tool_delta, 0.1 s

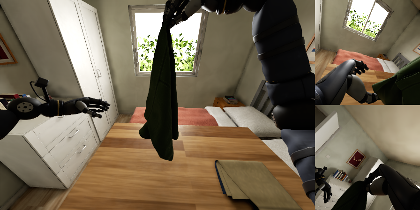R 31 -64 398, -70 66 28, -61 -75 25, 0, tips 16 40 126, 21 52 126, 8 52 126, -12 47 121, -28 49 109. L -245 246 403, 89 45 4, 4 0 -100, 73, tips 15 -2 124, 21 -91 126, 4 -91 125, -13 -91 121, -27 -92 108. Base. Head 3 29. Camera 668, 0 48 88, 100 0 0

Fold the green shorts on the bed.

R501501499500500500500t505544475i497474487m496486492r500500500l500500500 L500500500500500500499t500501500i499500499m501500500r500500501l500499500 B500500500
